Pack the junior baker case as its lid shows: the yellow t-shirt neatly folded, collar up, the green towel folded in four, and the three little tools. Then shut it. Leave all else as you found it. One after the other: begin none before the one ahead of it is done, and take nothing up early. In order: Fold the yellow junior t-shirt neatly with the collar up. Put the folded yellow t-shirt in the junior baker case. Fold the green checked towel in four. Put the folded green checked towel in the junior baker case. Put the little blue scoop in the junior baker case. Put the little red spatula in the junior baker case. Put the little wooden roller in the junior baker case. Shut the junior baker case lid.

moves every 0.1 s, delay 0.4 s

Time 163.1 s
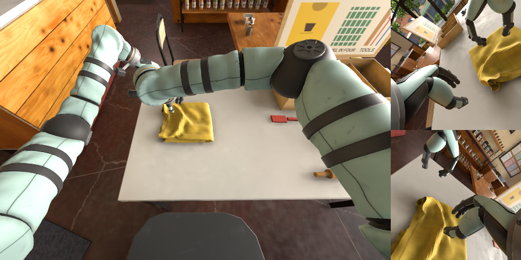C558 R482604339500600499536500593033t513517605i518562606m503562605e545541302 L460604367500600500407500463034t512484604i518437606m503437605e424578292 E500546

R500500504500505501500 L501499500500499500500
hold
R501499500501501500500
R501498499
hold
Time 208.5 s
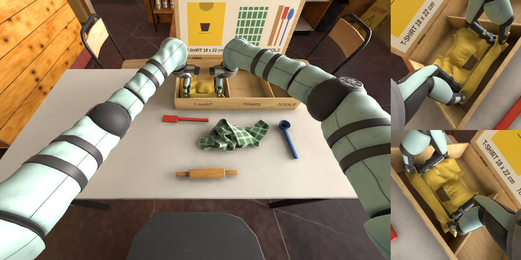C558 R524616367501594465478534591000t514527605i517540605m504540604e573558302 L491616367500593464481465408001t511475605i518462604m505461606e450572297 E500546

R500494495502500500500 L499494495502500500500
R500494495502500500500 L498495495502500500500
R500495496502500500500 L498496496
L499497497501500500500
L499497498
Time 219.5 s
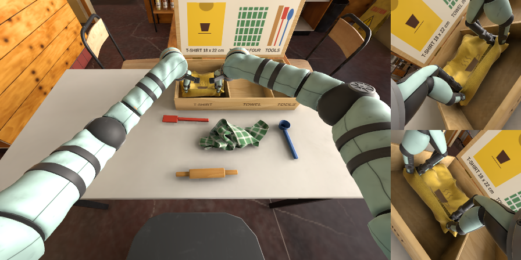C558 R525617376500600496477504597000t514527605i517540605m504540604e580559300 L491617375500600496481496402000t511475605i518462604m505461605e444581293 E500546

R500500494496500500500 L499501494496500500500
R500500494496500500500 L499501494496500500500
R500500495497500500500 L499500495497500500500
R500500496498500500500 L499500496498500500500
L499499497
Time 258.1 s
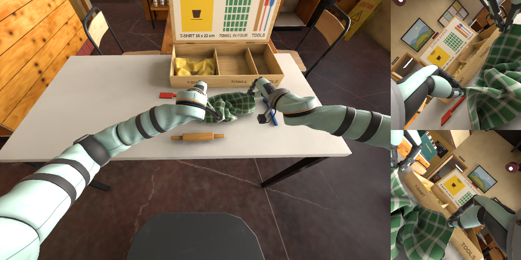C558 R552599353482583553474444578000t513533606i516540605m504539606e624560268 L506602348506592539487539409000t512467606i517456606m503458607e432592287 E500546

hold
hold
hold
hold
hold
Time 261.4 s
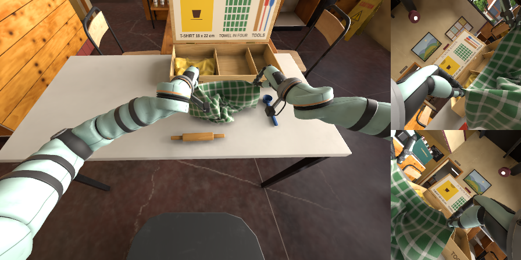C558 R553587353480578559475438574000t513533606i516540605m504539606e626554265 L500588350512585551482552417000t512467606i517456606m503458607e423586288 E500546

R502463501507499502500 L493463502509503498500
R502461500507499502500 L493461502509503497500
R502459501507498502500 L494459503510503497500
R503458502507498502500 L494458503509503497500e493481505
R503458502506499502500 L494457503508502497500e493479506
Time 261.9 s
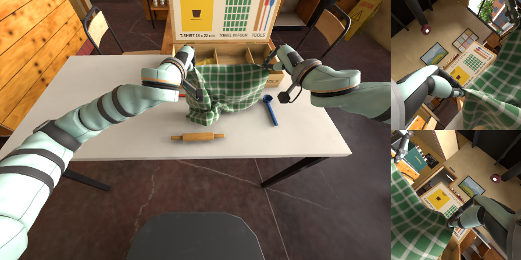C558 R555569354476571566476430567000t513533606i516539604m504539606e628547262 L497571352517577562481564426000t512467606i517457606m503458606e418580290 E500546

R502458502506499502500 L494458503507502498500
R502459502506499502500 L494458503507502498500
R501460501505499502500 L495460502507502497500i500510496
R501461501505499502500e497488501 L496461501506502497500
R501464502505499502500e497490502 L496464501506502498500
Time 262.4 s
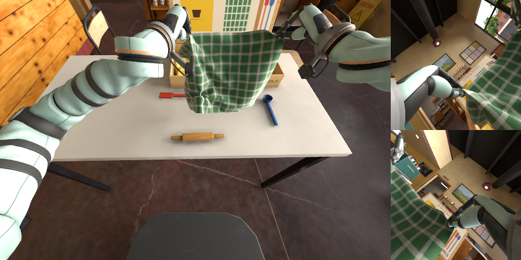C558 R557547356471562573477421557000t513532606i516539604m504539606e629539259 L494548355523565573481576438000t512467606i517457606m503458606e414570292 E500546

R501467502505499502500e497492503 L496466501506502498500
R501471502504499502500 L496471502505502498500
R500472502504499502500 L497472501505502498500
R499476501504500501500 L498475500504501499500
R500478500503500501500 L498478500503501499500e500488501
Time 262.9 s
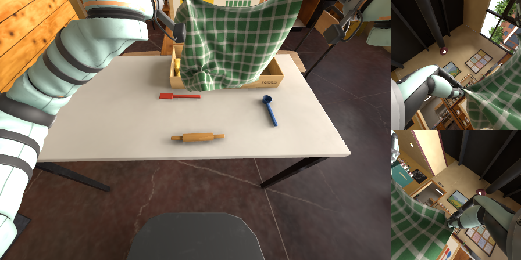C558 R558527358467554578479416549000t513532606i516539604m504539606e628533259 L493527357529555579482584448000t513467606i518457606m503458606e413560294 E500546

R500481500503500501500 L498481500503501498500e499490500
R500483500 L498483499503501499500
R499485500502499501500 L498485500503501499500
R499486500502499501500 L498486500
R499491500 L499491499
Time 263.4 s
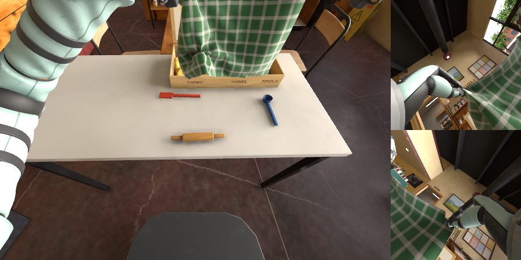C558 R558513359465548581481412544000t513532606i516539604m504539606e627529260 L492514358532548581483587455000t513467606i518457606m503458606e413553295 E500546

L499496498501500500500
hold
R499498498
hold
hold
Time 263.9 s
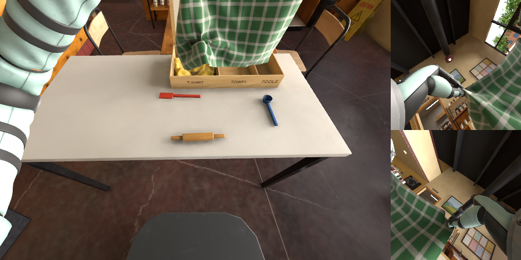C558 R558508360464545582482411542000t513532606i516539604m504539606e626528261 L492508359534545583483589458000t513467606i518457606m503458606e413550296 E500546

hold
hold
hold
hold
hold
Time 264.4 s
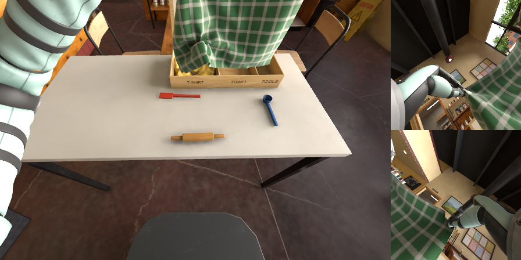C558 R558508360464545582482411541000t513532606i516539604m504539606e626528261 L491508359534545583483589458000t513467606i518457606m503458606e413550296 E500546

hold
hold
hold
hold
hold
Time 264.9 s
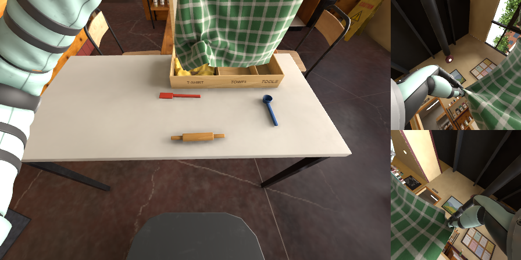C558 R558508360464545582482411541000t513532606i516539604m504539606e626528261 L491508359534545583483589458000t513467606i518457606m503458606e413550296 E500546

hold
hold
hold
hold
hold
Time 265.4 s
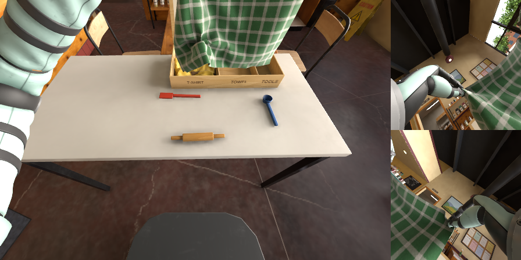C558 R558508360464545582482411541000t513532606i516539604m504539606e626528261 L491508359534545583483589458000t513467606i518457606m503458606e413550296 E500546

hold
hold
hold
hold
hold
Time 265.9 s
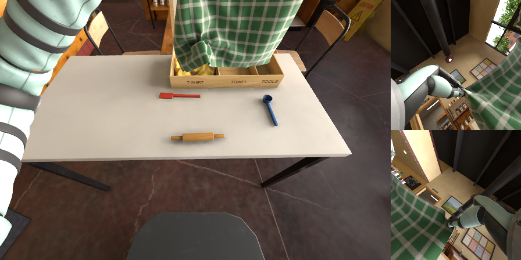C558 R558508360464545582482411541000t513532606i516539604m504539606e626528261 L491508359534545583483589458000t513467606i518457606m503458606e413550296 E500546

hold
hold
hold
hold
hold
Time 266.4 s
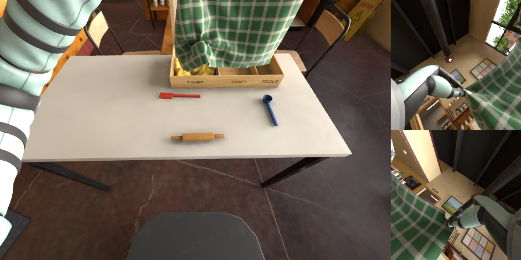C558 R558508360464545582482411541000t513532606i516539604m504539606e626528261 L491508359534545583483589458000t513467606i518457606m503458606e413550296 E500546

hold
hold
hold
hold
hold
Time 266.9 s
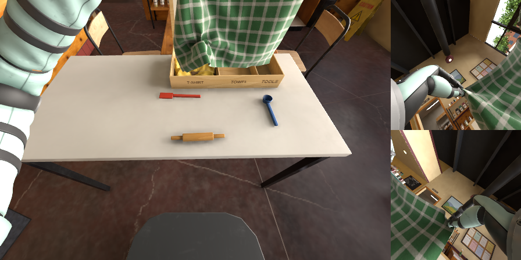C558 R558508360464545582482411541000t513532606i516539604m504539606e626528261 L491508359534545583483589458000t513467606i518457606m503458606e413550296 E500546

hold
hold
hold
hold
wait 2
B501504500
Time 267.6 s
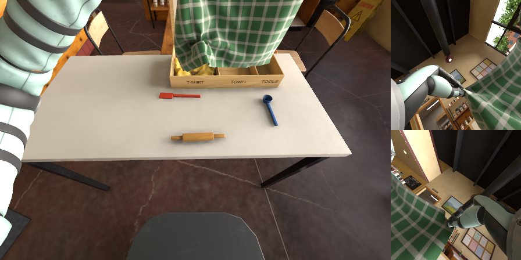C558 R558508360464545582482411541000t513532606i516539604m504539606e626528261 L491508359534545583483589458000t513467606i518457606m503458606e413550296 E500546

B504512500
B507521500
B510529499
B513537499
B515544500
B517550500
B519555499
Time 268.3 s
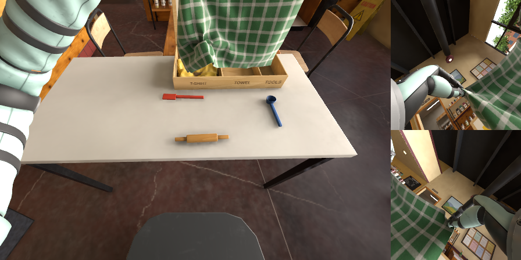C558 R558508360464545582482411541000t513532606i516539604m504539606e626528261 L491508359533545583483589458000t513467606i518457606m503458606e412550295 E500546

B520559499
B521562499
B522564499
B522565499
B521563499
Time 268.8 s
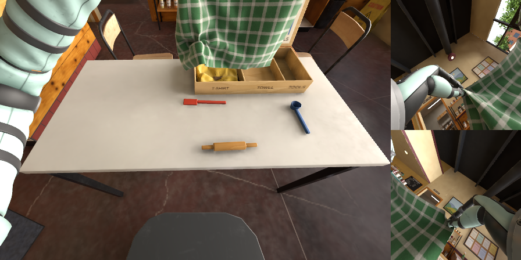C558 R558508360464545582482411541000t513532606i516539604m504539606e629528260 L491508359533545583483589458000t513467606i518457606m503458606e415550295 E500546

B521561499
B520557500
B518552500
B515547499
B513540499
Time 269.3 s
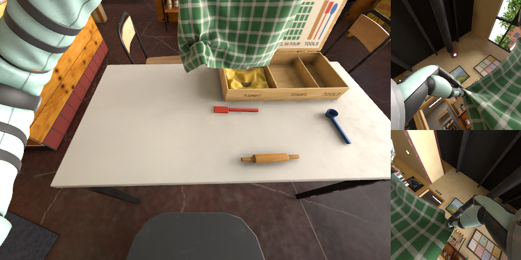C558 R558508360464545582482411541000t513532606i516539604m504539606e630528260 L492508359534545583483589458000t513467606i518457606m503458606e417550294 E500546

B511532500
B508524500
B505515500
B502506500
hold
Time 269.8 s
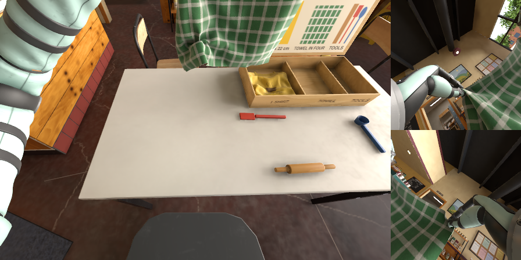C558 R559508360464545582482411541000t513532606i516539604m504539606e629528260 L492508358534545583483589458000t513467606i518457606m503458606e416550295 E500546

hold
hold
hold
hold
hold
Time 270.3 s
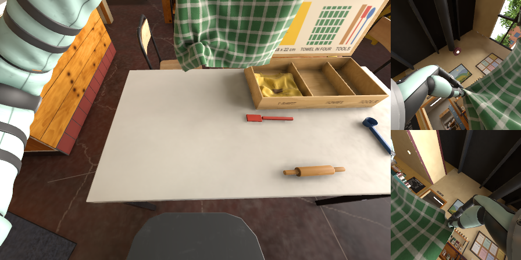C558 R559508360464545582482411541000t513532606i516539604m504539606e626528261 L492508358534545583483589458000t513467606i518457606m503458606e413550296 E500546

hold
hold
hold
hold
hold
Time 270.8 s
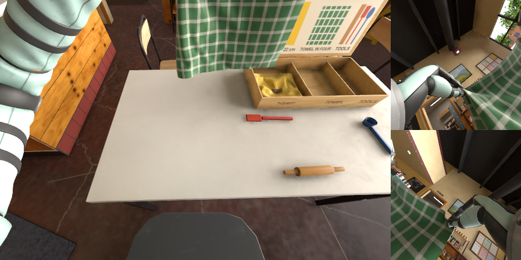C558 R558508360464545582482411541000t513532606i516539604m504539606e626528261 L491508359534545583483589458000t513467606i518457606m503458606e413550295 E500546

hold
hold
hold
hold
hold
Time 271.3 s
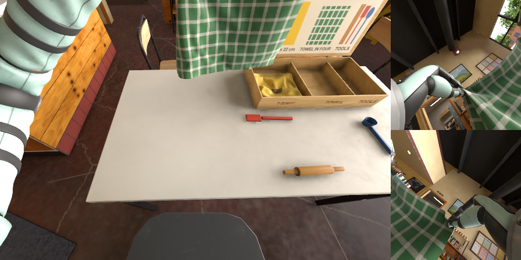C558 R558508360464545582482411541000t513532606i516539604m504539606e626528261 L491508359534545583483589458000t513467606i518457606m503458606e413550296 E500546

hold
R495504501 L494504501
R491509503499499499500 L489509503499500500500
R487514505498499499500 L485514505498500501500
R484518507498499499500 L481518507498500501500
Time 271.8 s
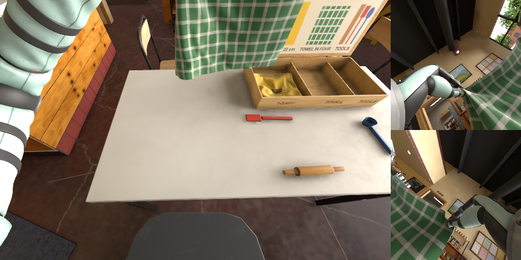C558 R558508360464545582482411541000t513532606i516539604m504539606e626528261 L491508359534545583483589458000t513467606i518457606m503458606e413550296 E500546

R480523509497499498500 L477523508497499501500
R477527511497499498500 L473527510496499502500
R475530512497498498500 L470530511496500502500
R474532513496498498500 L469532512496500501500
R475531512496499498500 L470531512497500501500e480508484
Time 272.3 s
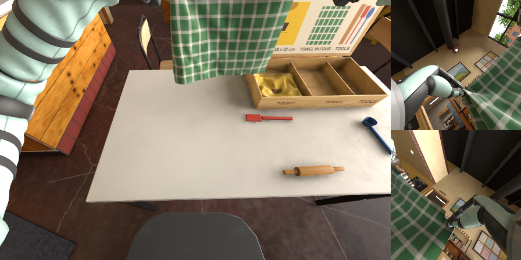C558 R552516363463548580480412544000t513532606i516539604m504539606e624531266 L484516362533548581482588456000t513467606i518457606m503458606e407554293 E500546

R477528511497499499500 L472529511497499502500
R481524509498499499500e486513517 L476524509497499502500
R484520507498499499500 L480519507497500501500
R489515505498499499500 L484515505
R492511503 L489511503499500500500
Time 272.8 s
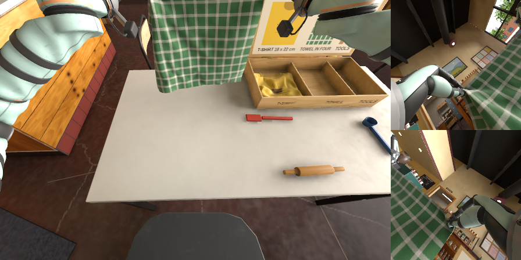C558 R539534370463555575476416549000t513532606i516539604m504539606e618540277 L468534368531554578480584450000t513467606i518457606m503458606e396560284 E500546

R496505501 L494505501499499501500
R499500500
L500498499500500500500
hold
hold
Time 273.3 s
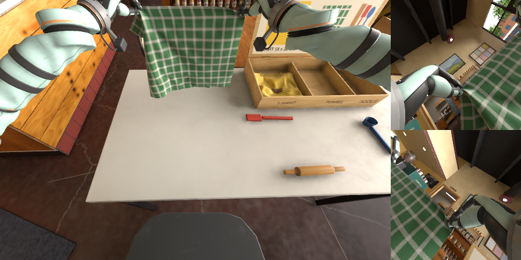C558 R532544374462558573474418551000t513533606i516539604m504539606e612546283 L460543372530558576479582446000t513464605i518455606m504464604e391562278 E500546

hold
hold
hold
hold
hold
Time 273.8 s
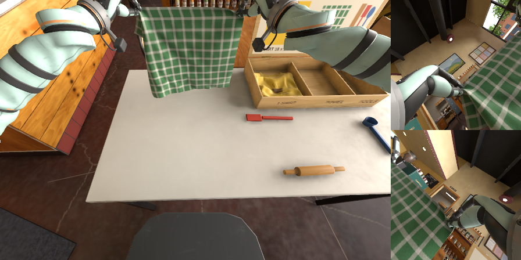C558 R531544374463558573474418551000t513533606i516539604m504539606e612546284 L459544372530558576479581446000t513464605i518455606m504464604e390562278 E500546

hold
hold
hold
hold
hold
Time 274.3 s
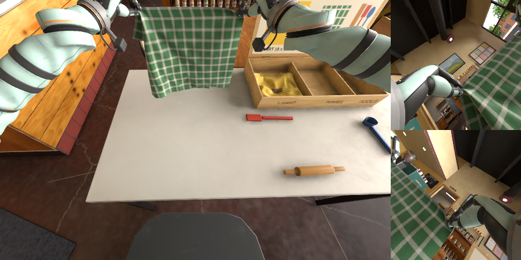C558 R531544374463558573474418551000t513533606i516539604m504539606e612546284 L459544372530558576479581446000t513464605i518455606m504464604e390562278 E500546

hold
hold
hold
hold
hold
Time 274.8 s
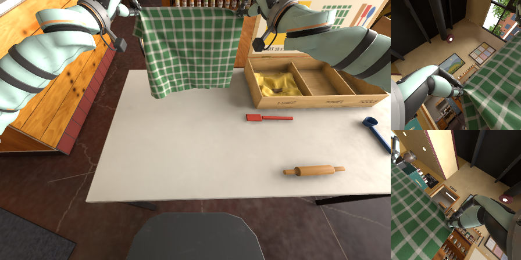C558 R531544374463558573474418551000t513533606i516539604m504539606e612546284 L459544372530558576479581446000t513464605i518455606m504464604e390562278 E500546

hold
hold
hold
hold
hold
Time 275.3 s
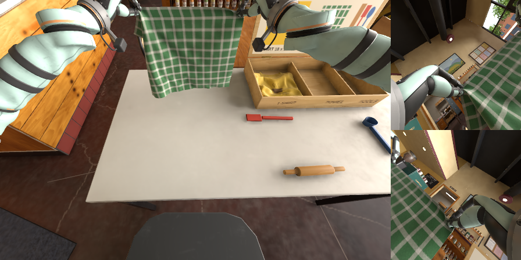C558 R531544374463558573474418551000t513533606i516539604m504539606e612546284 L459544372530558576479581446000t513464605i518455606m504464604e390562278 E500546

hold
hold
hold
hold
hold
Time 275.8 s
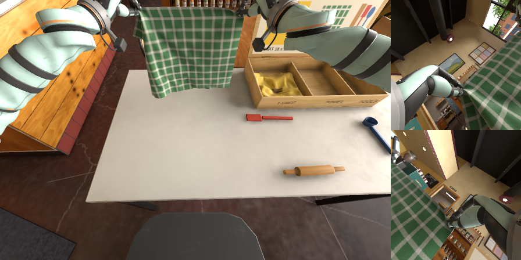C558 R531544374463558573474418551000t513533606i516539604m504539606e612546284 L459544372530558576479581446000t513464605i518455606m504464604e390562278 E500546

hold
hold
hold
hold
hold
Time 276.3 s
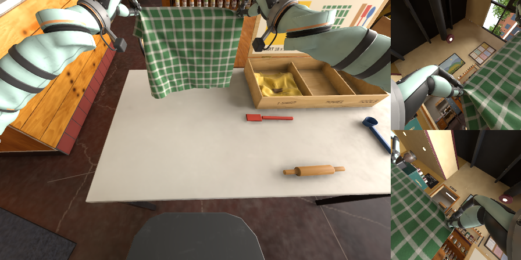C558 R531544374463558573474418551000t513533606i516539604m504539606e612546284 L459544372530558576479581446000t513464605i518455606m504464604e390562278 E500546

hold
hold
hold
hold
hold
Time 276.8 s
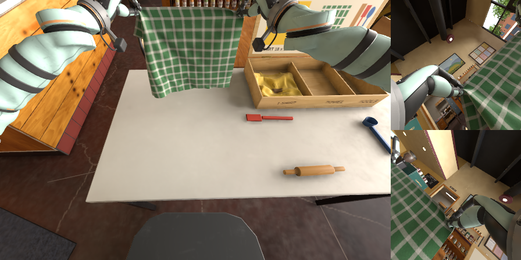C558 R531544374463558573474418551000t513533606i516539604m504539606e612546284 L459544372530558576479581446000t513464605i518455606m504464604e390562278 E500546

hold
hold
hold
hold
R493499503499500499500 L492500503
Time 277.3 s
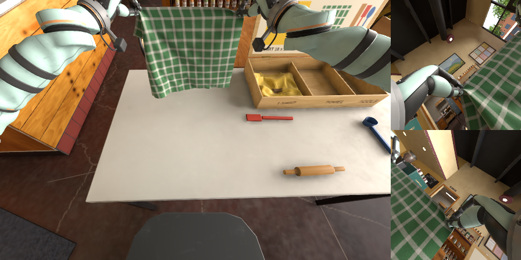C558 R531544374463558573474418551000t513533606i516539604m504539606e612546284 L459544372530558576479581446000t513464605i518455606m504464604e390562278 E500546

R486501508 L485501508
R483503509 L481503509
R483504509 L482504508
R485505507 L483505507
R487506504 L485506505
R490507501 L490507501
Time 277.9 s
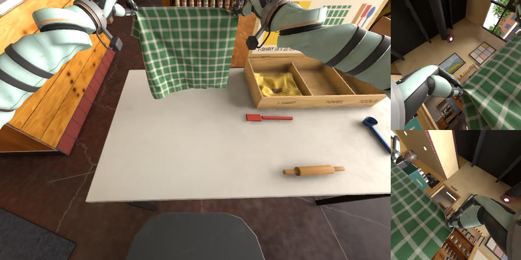C558 R527544376463559572473419552000t513533606i516539604m504539606e609546287 L455544374530558576479581446000t513464605i518455606m504464604e389561277 E500546

R494509497499500500500 L493509497499500501500
R496512492498500499500 L495512492497500501500
R497515486497500498500 L496515487496499501500
R497518481495500497500e505500496 L497517481495499502500
R498520477494500497500e506498495 L497520476494500503500
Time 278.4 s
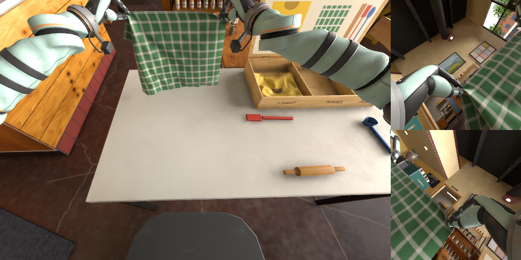C558 R520549379463559572473419552000t513533606i516539604m504539606e602550291 L448549377530558576479581446000t513464605i518455606m504464604e387561275 E500546

R499521474493500497500 L498522474493500503500
R500524473492500496500 L500523474492500504500
R501525475492500496500 L501524475491500504500
R501525476492499496500 L500525475492500503500
R501526475492499495500 L501526475492501503500
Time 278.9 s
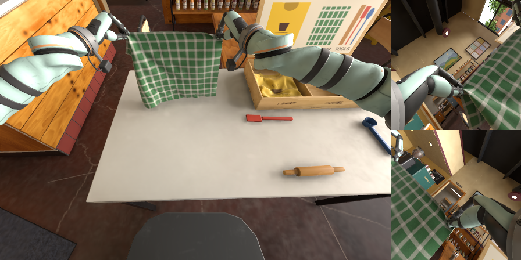C558 R518560371465566567470425559000t513533606i516539604m504539606e604552290 L446560369527566570476575439000t513464605i518455606m504464604e382563268 E500546

R502526474492499495500 L501526474491501504500
R502526473491498495500 L501526473490500504500e493493490
R501527473490498495500 L501527473490500504500e494494491
R501527473490499495500 L501527473490500504500i498512495e494496491
R502527473491499495500e503500498 L501527473490500504500
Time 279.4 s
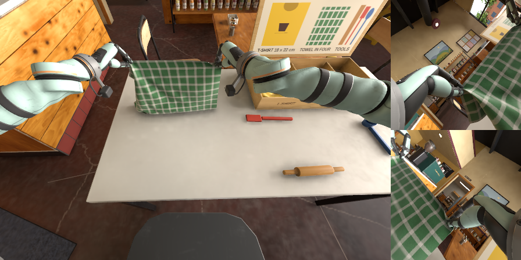C558 R518574357471577556464436568000t513533606i516539604m504539606e608554287 L446574355523577559472564428000t513464605i518455606m504464604e377563261 E500546

R502527473491498495500 L500526473491500504500
R501526473491499495500 L500526473491500504500
R501525473492499495500 L500525473491500504500
R501524473492499495500 L500524474491500504500
R501523475492500496500 L501523475492500503500
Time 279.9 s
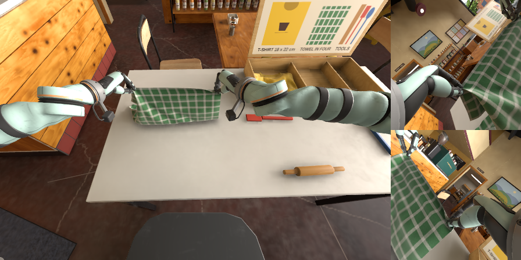C558 R519590342476588542457452576000t513533606i516540605m504539607e611555285 L447590340518588545468548418000t513464605i518455606m504464604e374560255 E500546

R502522476493500496500 L501522476493500503500
R502520477494500496500 L500520477493500503500
R501519478494500496500e497505501 L500519479493500503500
R501517480494500496500 L500517480494500503500
R501516482495500497500 L500515482495500503500
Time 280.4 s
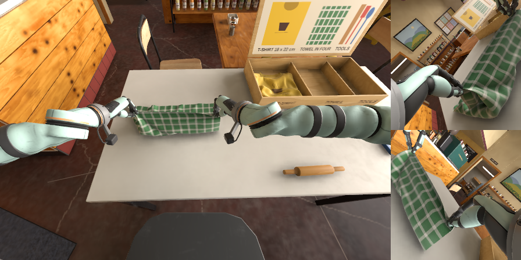C558 R519604328483594529452467581000t513533606i516540605m504539607e611559284 L447604326513594531466534412000t513463605i518454606m504464604e373562250 E500546

R502515483495500497500 L500514483495500502500
R502513484495500497500 L500513484495500502500
R501511486496500498500 L500511486496500502500
R502510487497500498500 L500510487496500502500
R502509488497500498500 L499509488497500502500
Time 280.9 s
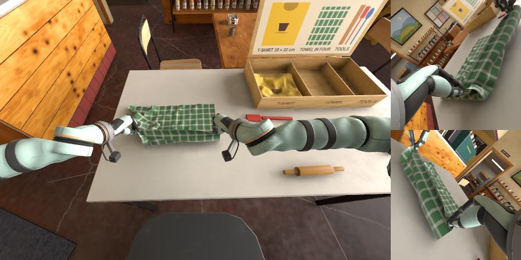C558 R519614318489598519451478584000t513534606i516540605m504539607e610564284 L447614316508597521464522409000t513463605i518454606m504464604e372564248 E500546

R502508489497500498500 L499508489497499502500
R501508489497500498500 L499508490497499502500
R501507490498500498500 L500507491498500502500
R502504494 L500503494
hold
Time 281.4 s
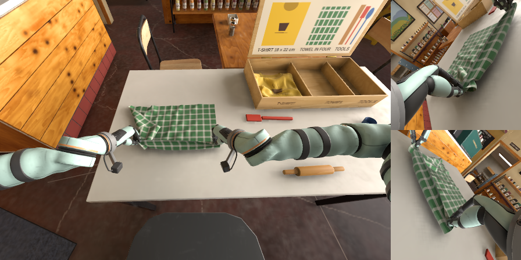C558 R520621311492599513450485585000t513534606i516540605m504539607e609568283 L448621309506599514464515408000t513463605i518454606m504464604e372566246 E500546

hold
L499499499
L500498499500500500500
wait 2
L500499499
hold
Lt501490496i499509497m500498500
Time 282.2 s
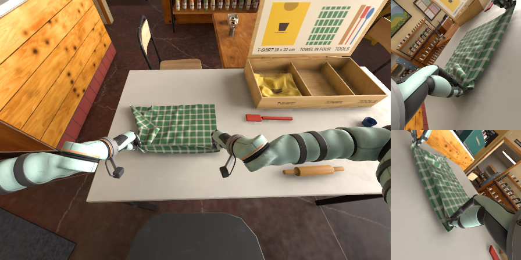C558 R520623308494599510450488586000t513534606i516540605m504539607e608570283 L448623306505599511464512408000t513463605i518454606m504464604e372568245 E500546

Lt500504499i500498499m500490501
Lt501511500i500489500m499481502
Lt500516500i499490498m500480502
Lt499516500i499491498m500483501
Lt499509500i499496498m500488500
Li499499498m500491499
hold
